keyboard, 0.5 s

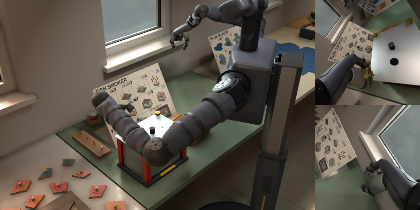R 110 729 1760, 0 100 1, -98 0 18, 32, tips 15 23 125, 24 70 125, 6 70 125, -10 40 66, -22 39 60. L -169 853 1197, 1 100 0, -27 0 -96, 18, tips 16 -32 124, 23 -66 125, 6 -64 125, -10 -42 56, -22 -42 51. Base. Camera 1062, -1 53 85, 100 1 0

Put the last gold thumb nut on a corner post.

R> x1 L> a1 f10 w1 x15
